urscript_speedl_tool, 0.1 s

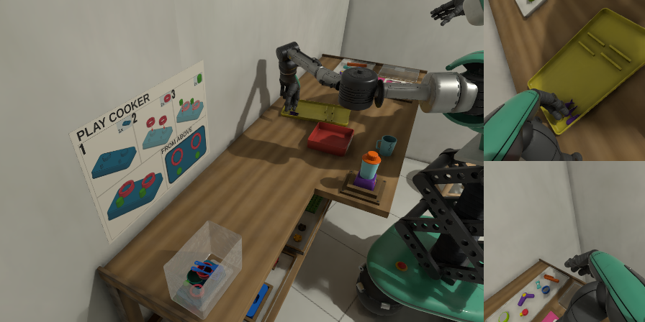R 799 344 1439, -75 64 14, 10 -10 99, 96, tips 15 -12 123, 21 106 124, 4 106 125, -13 107 122, -28 104 102. L 181 599 1153, -15 93 -35, -40 -38 -83, 60, tips 15 -10 124, 23 -84 125, 6 -84 125, -10 -40 66, -21 -39 60. Base. Camera 650, 0 60 80, 100 0 0

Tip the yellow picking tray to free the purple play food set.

speedl(in_tool([0.000, 0.000, 0.000, 0.00, 0.00, 0.00]), a=5) # right
rq_move(0) # right
set_thumb([0.000, 0.000, 0.000]) # right
set_index([0.000, 0.000, 0.000]) # right
set_middle([0.000, 0.000, 0.000]) # right
set_ring([0.000, 0.000, 0.000]) # right
set_little([0.000, 0.000, 0.000]) # right
speedl(in_tool([-0.003, -0.024, -0.001, 0.37, -0.01, -0.05]), a=5) # left
rq_move(96) # left
set_thumb([0.000, 0.000, 0.000]) # left
set_index([0.000, 0.000, 0.000]) # left
set_middle([0.000, 0.000, 0.000]) # left
set_ring([0.000, 0.000, 0.000]) # left
set_little([0.000, 0.000, 0.000]) # left
set_base([0.000, 0.000, 0.00])
